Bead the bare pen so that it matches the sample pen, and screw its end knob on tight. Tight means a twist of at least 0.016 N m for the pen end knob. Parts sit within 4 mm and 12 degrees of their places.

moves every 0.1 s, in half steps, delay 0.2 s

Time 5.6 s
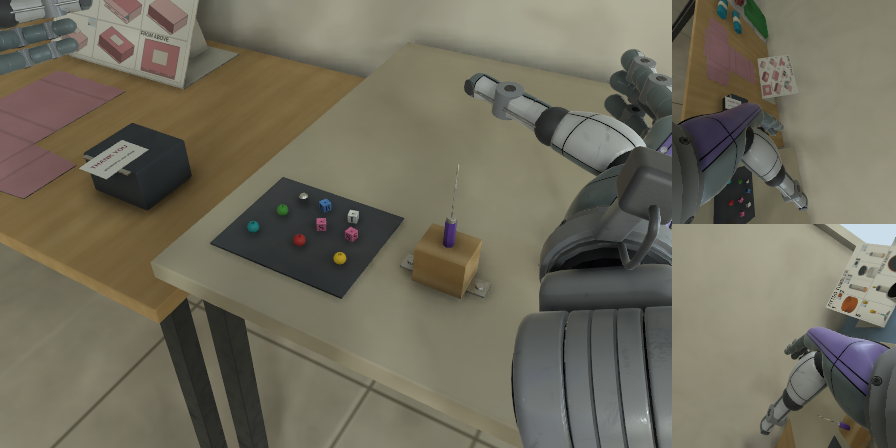C540 R536548338469488594594510532096t515488623i521606624m504606625r487607622e540621258 L443547377584500554550463422096t515512623i521394624m504394625r487393622e376600338

hold
Lm500502500
Li498500500m500519499r500511501
Li496500500m500544485r500542494
Li495500500m502555462r502563467
Lm502541456r503551448
Li498500500m502518469r503524456
Lr501504478
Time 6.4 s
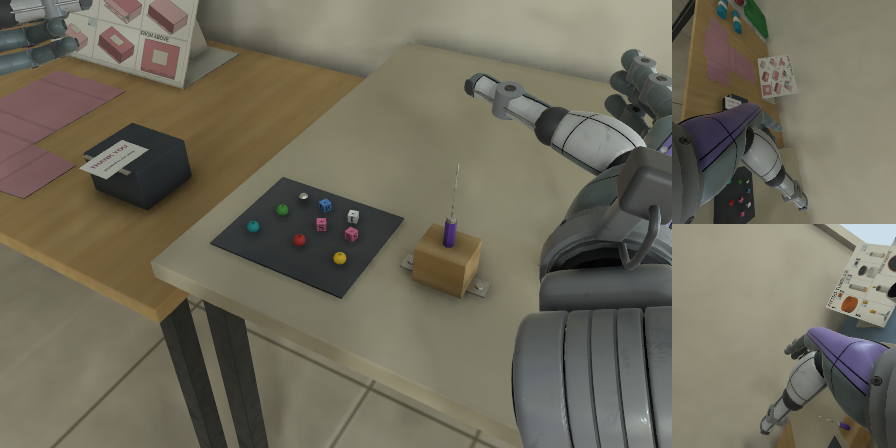C540 R536548338469488594594510532096t515488623i521606624m504606625r487607622e540621258 L443547377584500554550463422073t515512623i516395624m505452591r489457591e376600338

Lm500501494r500501493
Li500501500m500500495r500499496
R502500498 L502502502499504506500t500494501i500506501r500499497
R507498495 L505506505499510516500t500489501i500511501
R516496488 L511510508500514524500t500488501i500515501
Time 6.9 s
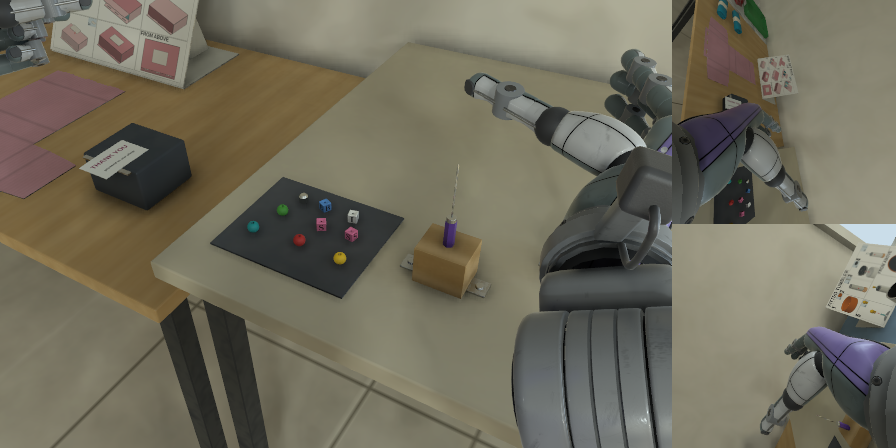C540 R536548338469488594594510532096t515488623i521606624m504606625r487607622e540621258 L443547377585501553550463422069t515511623i516397624m506456575r490460567e376600338

R523494483 L513516508500516526500t500487500i500514500
R530494478 L516518511499518528500t500487500i500513500
R537492474 L516520513499518528500t500487500i500513500
R541492470 L518524513499518530500t500487500i500513500
R544490467 L520528511499518530500t500489500i500512500
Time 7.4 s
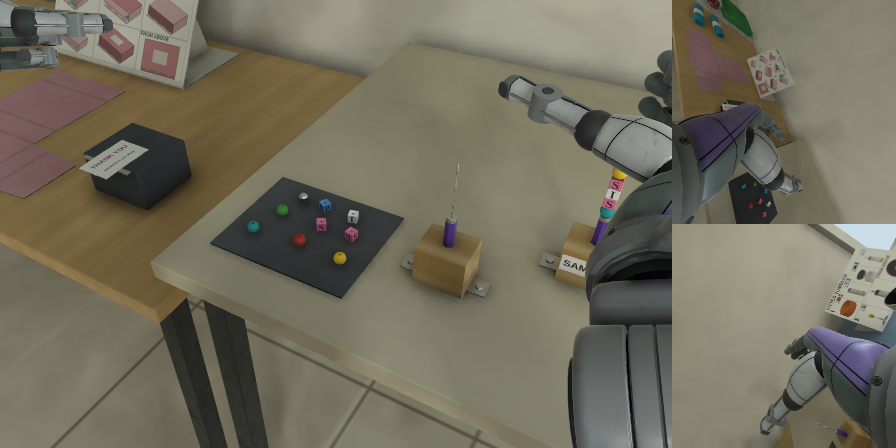C540 R542546334469488594594510532096t515488623i521606624m504606625r487607622e543620254 L447552379589522541546474415038t515490624i516419625m506456574r490460566e373597339

R544490467 L524532514499520532500t500490500i500510500
R544490469 L524534514499520532500t500491500i500504500
R539490472 L524538514499520532500t500499500i499500500
R535492473 L524540514501520533500t501491498i501512497m500500499r500500498
R530494478 L524542514501520533500t500499500i500502500m500500501r500500499
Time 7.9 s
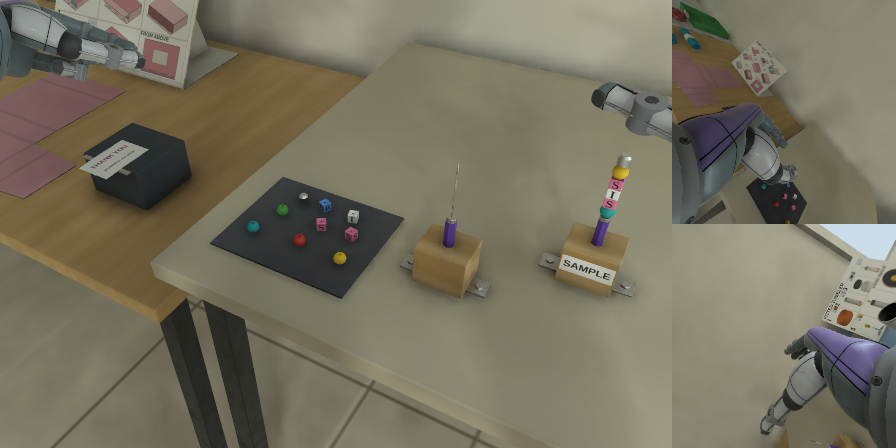C540 R553544326469488594594510532096t515488623i521606624m504606625r487607622e546618246 L452561382585547526536485408017t515476624i516431625m506456574r490460566e373593340

R523496485 L522542514499518532500t500494499i500505499m501500500e507482509
R513498492 L520542511499518532500t501482495i502515495m500500498r500500498
L518542511499520532500t500498500i500501500m500499500r500500501
L519542509499520532500t501491498i501507498m500500498r500500499
R500500500 L517540509499518532500t499510503i498488503m500500502r500500502
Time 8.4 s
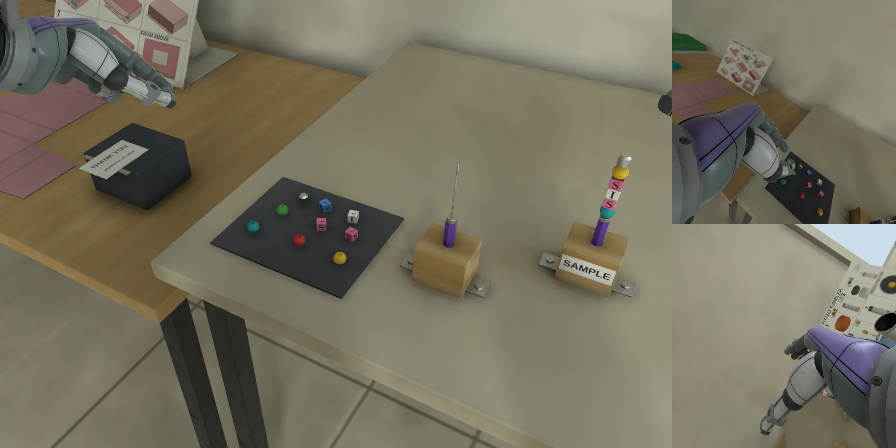C540 R558543322469488594594510532096t515488623i521606624m504606625r487607622e547618244 L458573385571570511523493403000t516463621i517446622m506456573r490460564e375589342

L515538507501518531500
L513534506499518530500
L511530506499518528500
L511528506499518528500
L510526504500516526500
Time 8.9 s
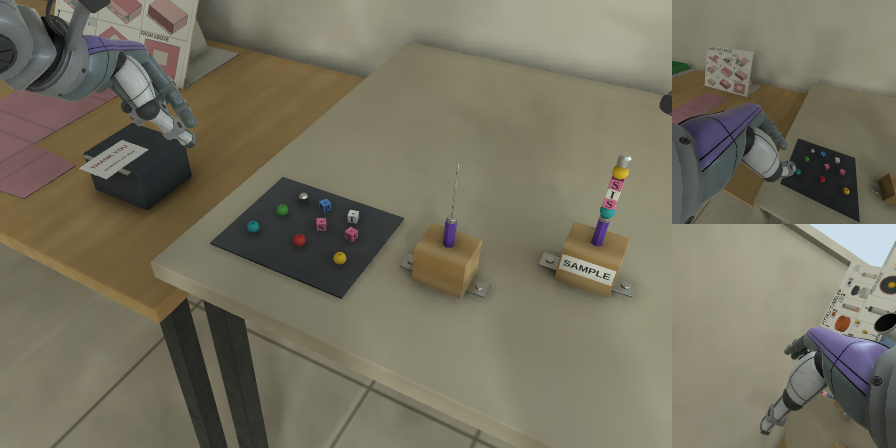C540 R558543322469488594594510532096t515488623i521606624m504606625r487607622e547618244 L461583387550587501508496400012t515472624i515434625m506456575r490460566e380586345

L508520503500514526500
L506514503501512520500
hold
hold
hold
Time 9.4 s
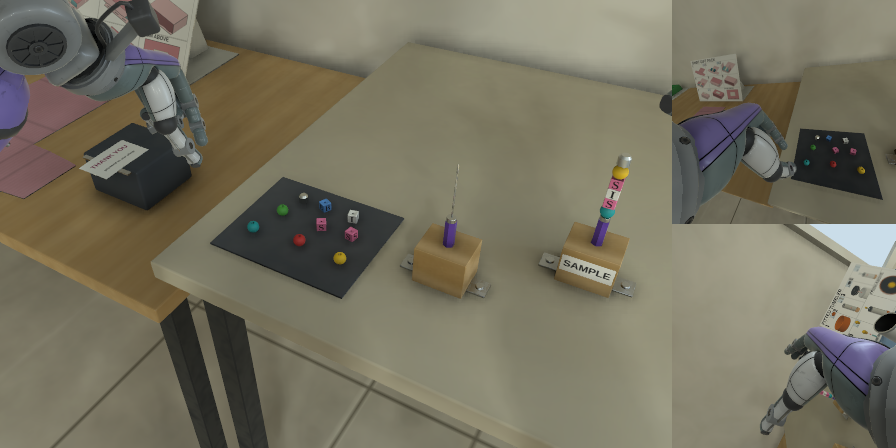C540 R558543322469488594594510532096t515488623i521606624m504606625r487607622e547618244 L462588387533594496497497400012t515473624i515434625m506456575r490460566e384583346

L508514503
L517530507
L525546510
L526552512
L526564512e509526493
L526570512e507524493
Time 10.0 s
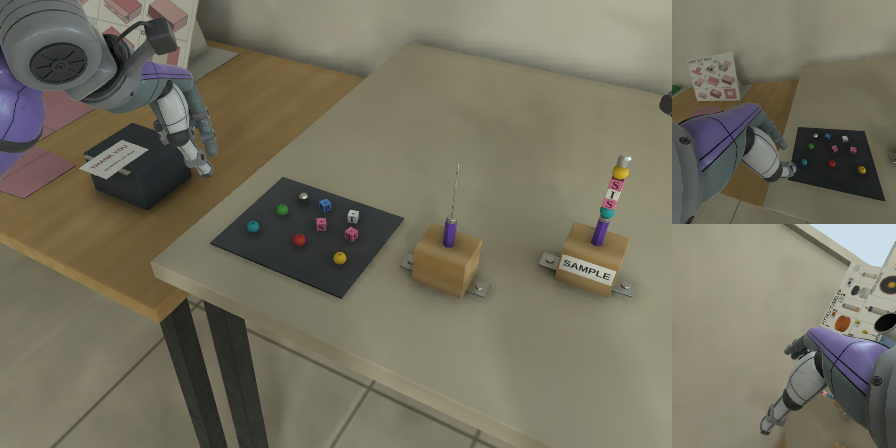C540 R558543322469488594594510532096t515488623i521606624m504606625r487607622e547618244 L465594389533594496497497400012t515473624i515434625m506456575r490460566e386587346

L520568511e504528490
L513560506
L506546503
L504536501
L502520500
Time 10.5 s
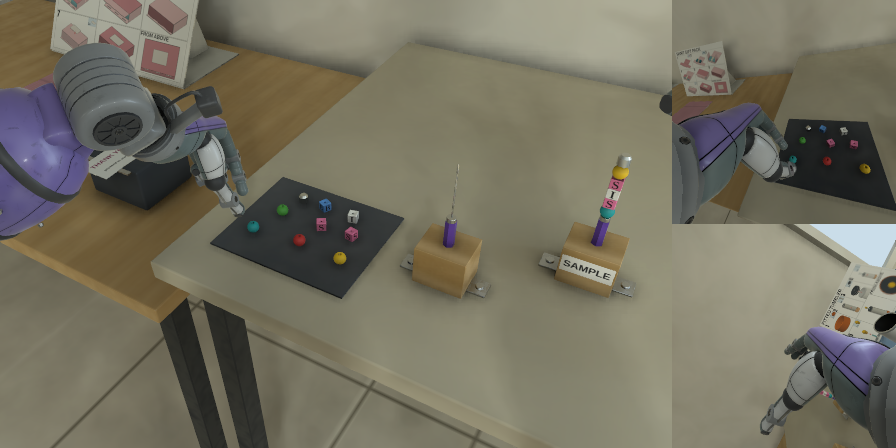C540 R558543322469488594594510532096t515488623i521606624m504606625r487607622e546618244 L470611391533594496497497400012t515473624i515434625m506456575r490460566e387594344

hold
hold
hold
L500500502
L501502506
L502504511
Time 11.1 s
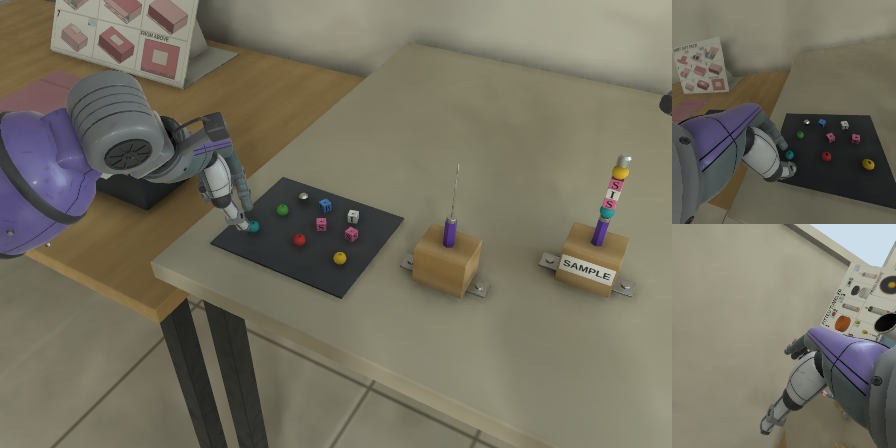C540 R558543322469488594594510532096t515488623i521606624m504606625r487607622e546618244 L471614392533594496497497400012t515473624i515434625m506456575r490460566e387595343

L502506511
L502506511
L503506509500502498500
L501508506
L501510506
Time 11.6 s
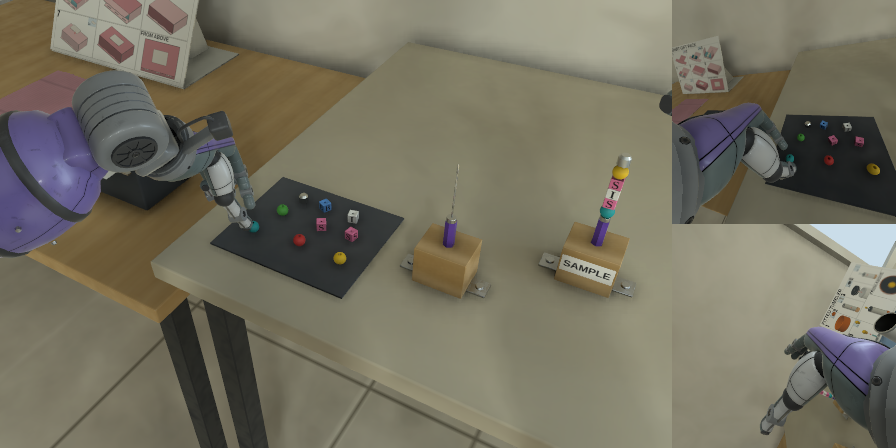C540 R558543322469488594594510532096t515488623i521606624m504606625r487607622e546618244 L471616394533594496497497400012t515473624i515434625m506456575r490460566e388595343

L501510506
L501510504
L500512502
L500512500
L500510500
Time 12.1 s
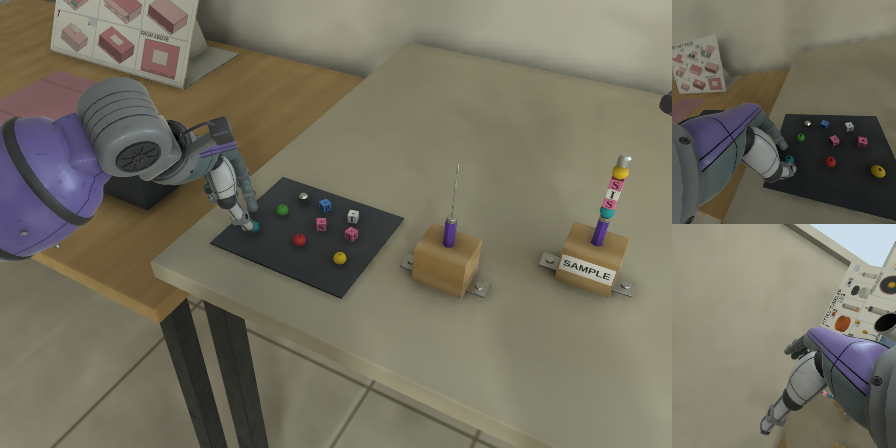C540 R558543322469488594594510532096t515488623i521606624m504606625r487607622e546618244 L471618395534594496496497400012t515473624i515434625m506456575r490460566e388597343

L500508500
L500508500
L500506500
L500506500
L500504500
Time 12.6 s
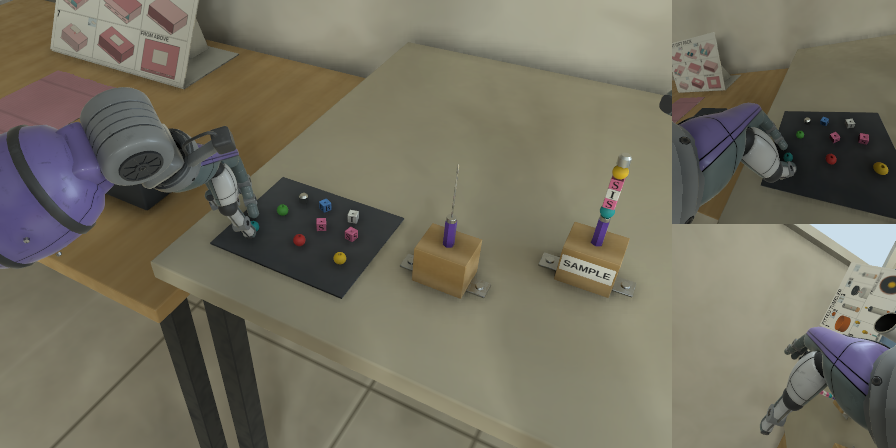C540 R558543322469488594594510532096t515488623i521606624m504606625r487607622e546618244 L471621395534594496496497400012t515473624i515434625m506456575r490460566e388598342

L500506500
L500504500
L500506500
L500504500
L500506500
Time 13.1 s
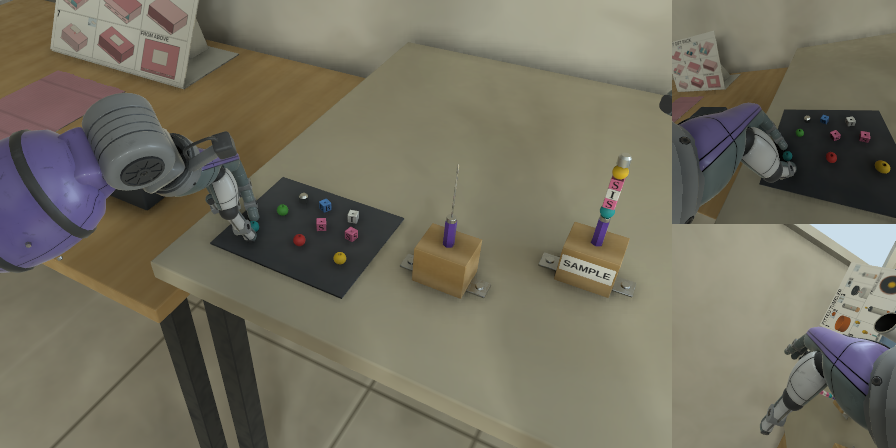C540 R558543322469488594594510532096t515488623i521606624m504606625r487607622e546618244 L471622395534594496496497400012t515473624i515434625m506456575r490460566e388598342

L500500500i500499501
hold
Li499498501
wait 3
Lt500495500i500505500
Li501506500
Lt500495500i501507500
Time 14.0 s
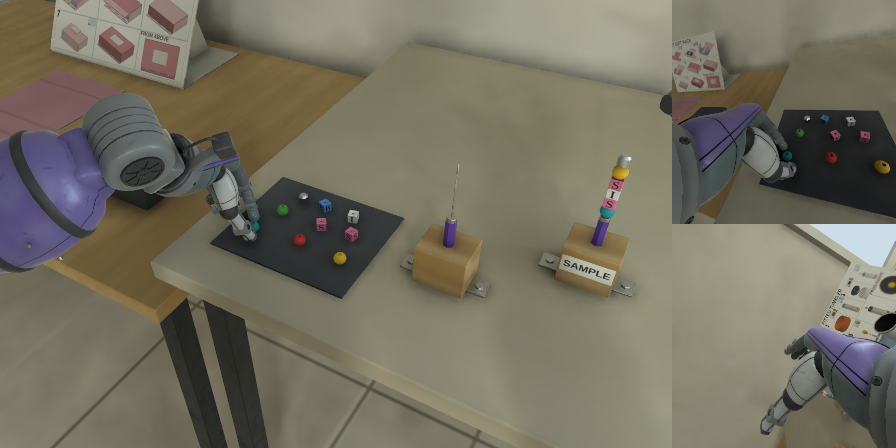C540 R558543322469488594594510532096t515488623i521606624m504606625r487607622e546618244 L471622395534594496496497400012t515473624i515434626m506456575r490460566e388598342

Lt500495500i501507500
Lt500496500i501506500
Lt500498500
Lt500496499i500506498m500500499r500500499
Lt500495498i500506497m500500497r500500497
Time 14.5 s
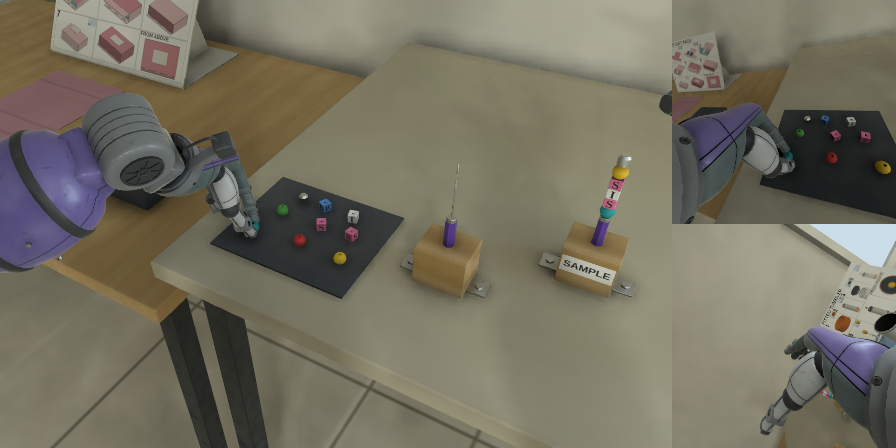C540 R558543322469488594594510532096t515488623i521606624m504606625r487607622e546618244 L471622395534594496497497400003t515467625i516441627m506456575r490460566e388598342

Lt501492498i501508498
Lt501493498i501506498m500500497r500500497
Lm500500497r500500497
Lm500500497r500499498
hold
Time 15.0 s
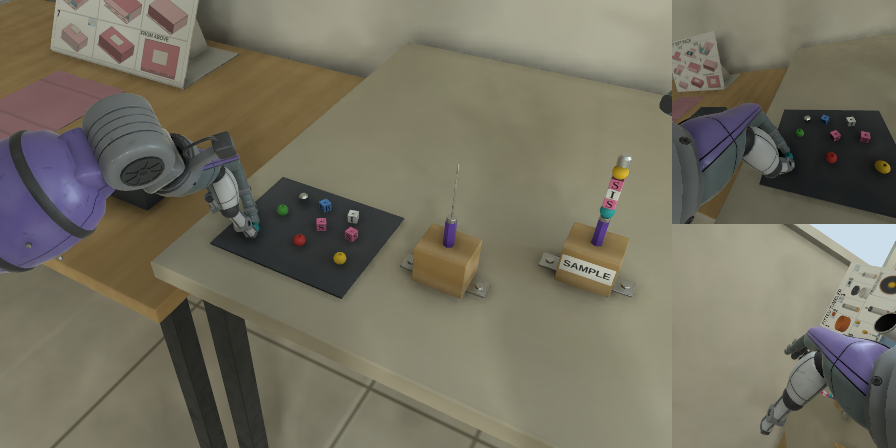C540 R558543322469488594594510532096t515488623i521606624m504606625r487607622e546618244 L471622395534594496497497400002t515466624i516443626m506456571r490460562e388598342

L500494500
L502480500
L506462499500502500500
L515444494500506500500
L526434490500510502500
L541422484500512500500
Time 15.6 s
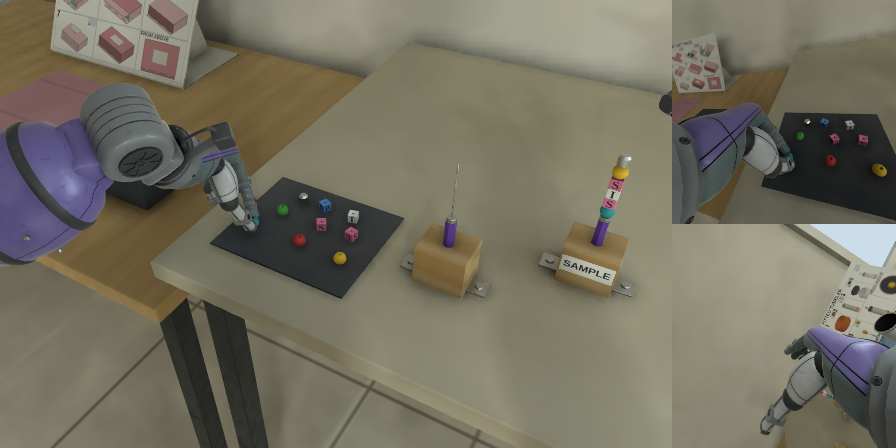C540 R558543322469488594594510532096t515488623i521606624m504606625r487607622e546618244 L472617395534594496496497400002t515466624i516443626m506456569r490459561e390596343

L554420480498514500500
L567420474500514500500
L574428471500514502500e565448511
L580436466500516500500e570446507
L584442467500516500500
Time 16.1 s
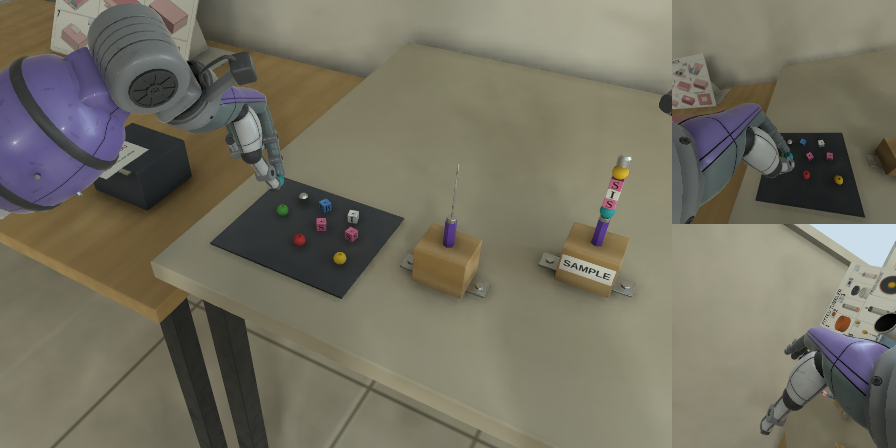C540 R558543322469488594594510532096t515488623i521606624m504606625r487607622e546618244 L485597390533594492484497401002t515466624i516443626m506456569r490459561e403584347

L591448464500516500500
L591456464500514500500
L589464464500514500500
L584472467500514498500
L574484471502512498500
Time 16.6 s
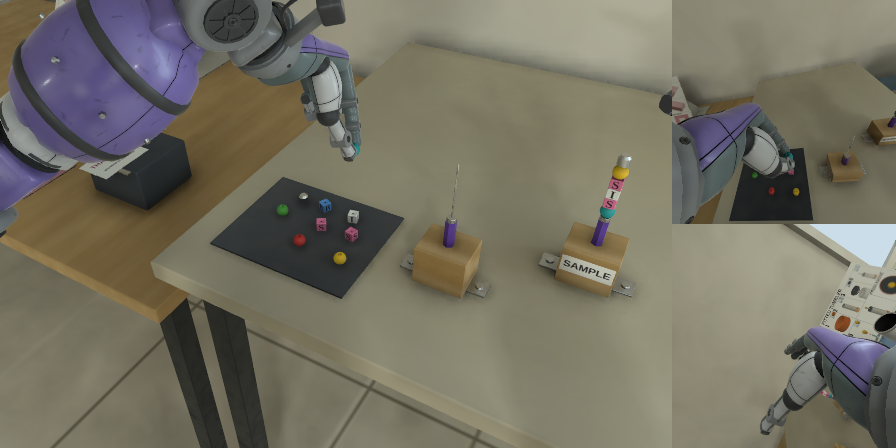C540 R558543322469488594594510532096t515488623i521606624m504606625r487607622e546618244 L507584381530594487471496404002t515466624i516443626m506456569r490459561e423573345

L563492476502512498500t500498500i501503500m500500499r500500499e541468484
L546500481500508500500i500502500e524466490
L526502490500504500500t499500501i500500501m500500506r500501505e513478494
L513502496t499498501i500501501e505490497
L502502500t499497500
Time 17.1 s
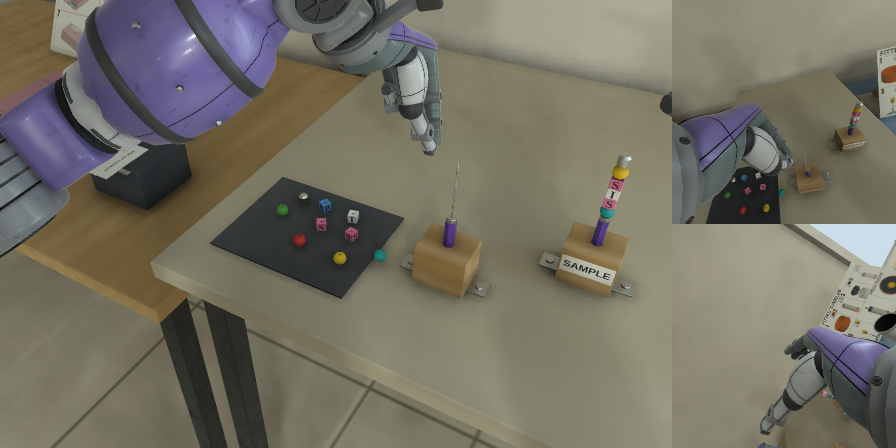C540 R558543322469488594594510532096t515488623i521606624m504606625r487607622e546618244 L523581374529594484462496408000t516462624i517448625m506456568r490459560e433565341

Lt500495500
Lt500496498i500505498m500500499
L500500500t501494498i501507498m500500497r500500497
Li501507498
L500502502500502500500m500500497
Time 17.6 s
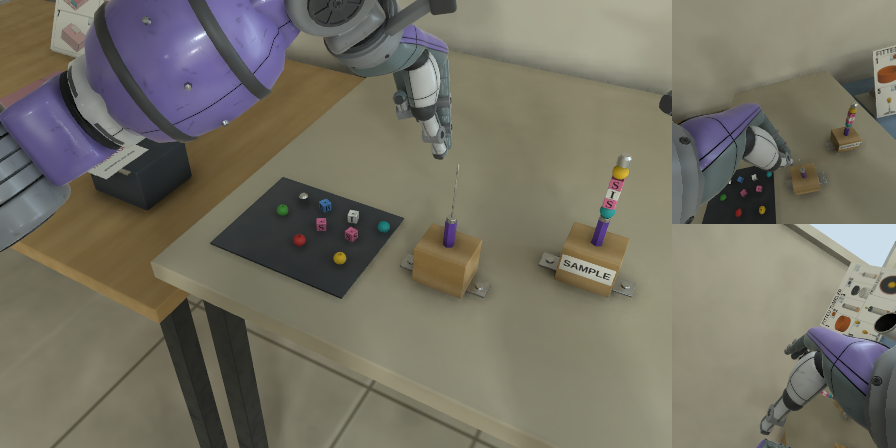C540 R558543322469488594594510532096t515488623i521606624m504606625r487607622e546618244 L524581374529594484462496408000t515460624i517448626m506456574r490460566e433565341

L492512511500508500500t500499499i500501499m500500499r499500500
L482524521498514498500t500507500i499491501m500500502r500500502
L473538532498520498500t500512500i498483501m500500504r500500503
L468548537498522498500i498481501
L465560543498522498500t500507500i499488499
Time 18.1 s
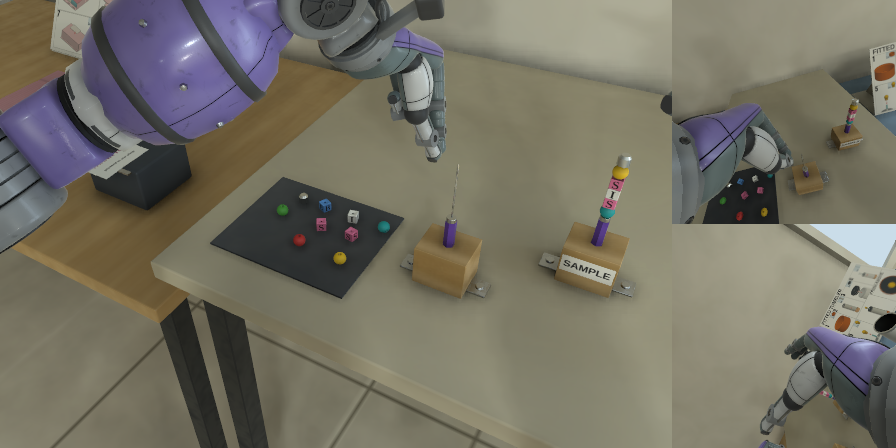C540 R558543322469488594594510532096t515488623i521606624m504606625r487607622e546618244 L522584377528594482455496411000t515464624i517448626m506456572r490460564e430569342

L462570549498522498500i500497499
L462574547498524498500
L465576541498524498500
L475572532499522496500
L482562523501522496500
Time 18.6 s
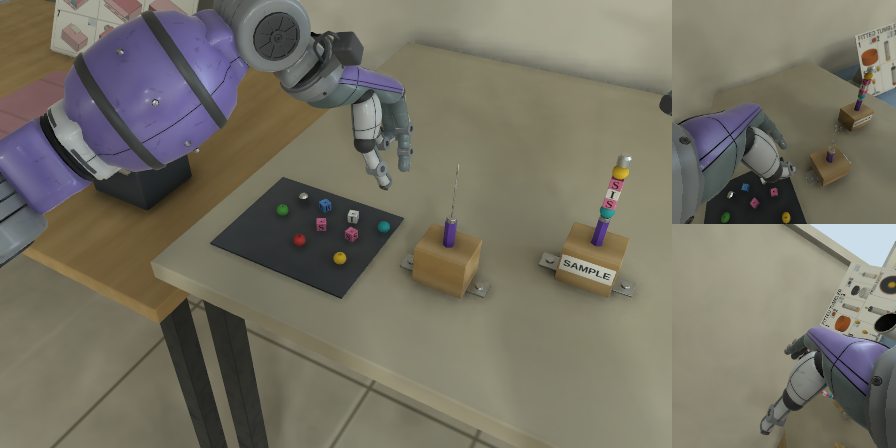C540 R558543322469488594594510532096t515488623i521606624m504606625r487607622e546618244 L513601388525593475438496422013t515473624i515433626m507456575r490460566e423578344

L490552515500522498500
L495538507500520498500
L500522502
L500508500
hold
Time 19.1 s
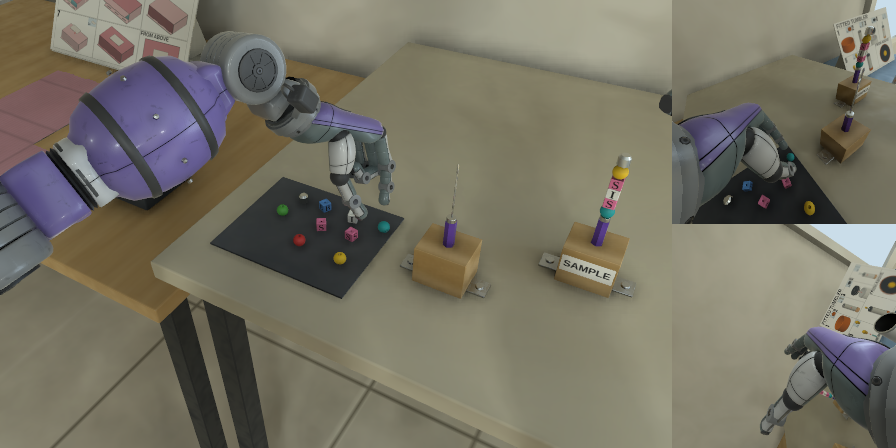C540 R558543322469488594594510532096t515488623i521606624m504606625r487607622e546618244 L509614392523593470424497435013t515473624i515434626m507456575r490460566e424582343

hold
hold
L504502503
L508504503500502500500
L512504504
L510506504
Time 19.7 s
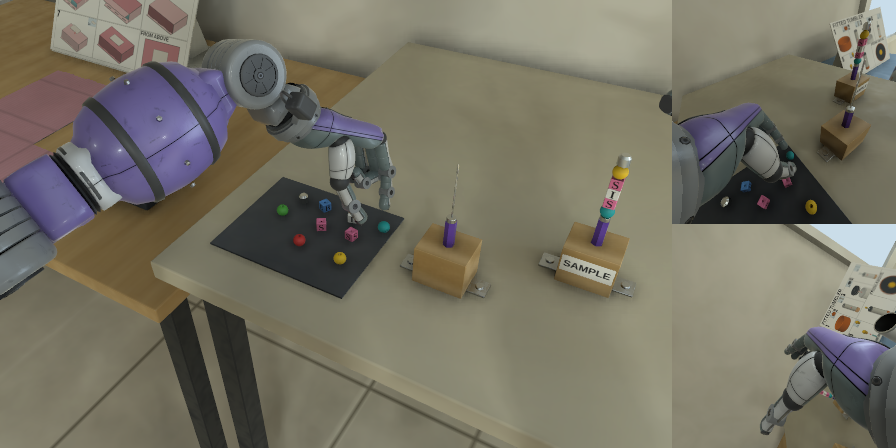C540 R558543322469488594594510532096t515488623i521606624m504606625r487607622e546618244 L510615392522593470424497435013t515473624i515434626m507456575r490460566e426582342

L508506503
L508508503
L508508503500502500500
L506510503
L504510503
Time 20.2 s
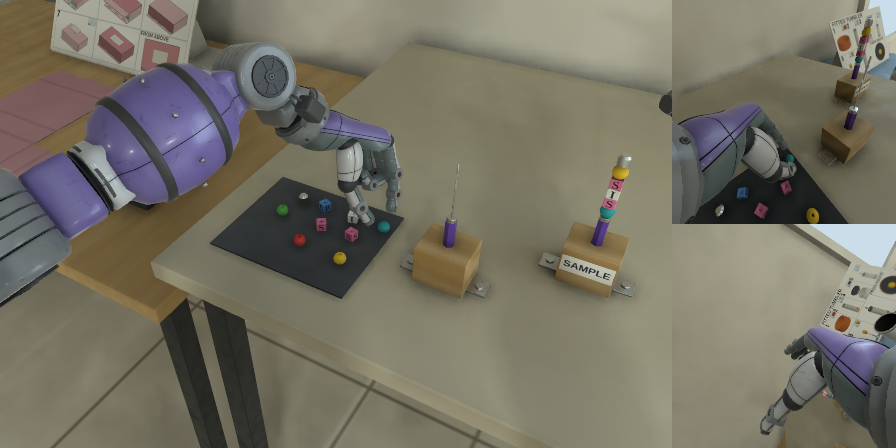C540 R558543322469488594594510532096t515488623i521606624m504606625r487607622e546618244 L512617393522593469424497436013t515473624i515434626m507456575r490460566e430580341

L502512502
L502512500
L502512500
L500510500
L500506500
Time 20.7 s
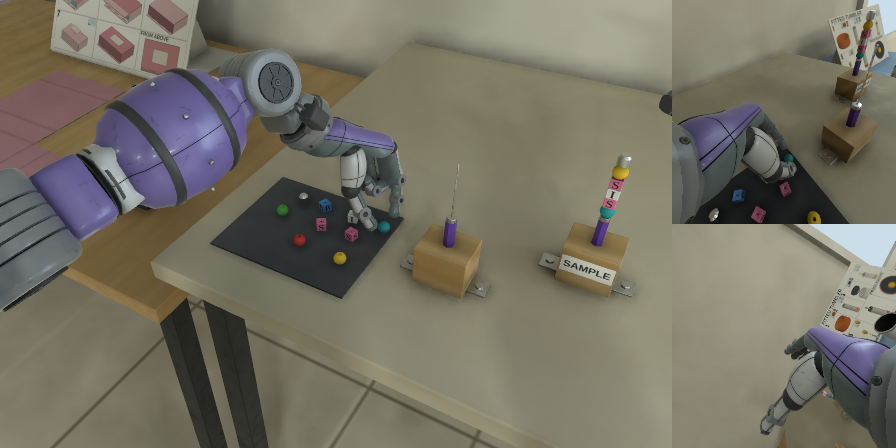C540 R558543322469488594594510532096t515488623i521606624m504606625r487607622e546618244 L512620393522593469423497436013t515473624i515434626m507456575r490460566e432580340

L500504502e497494504
L500504500e497492504
L500506500e498496502
hold
L500506500
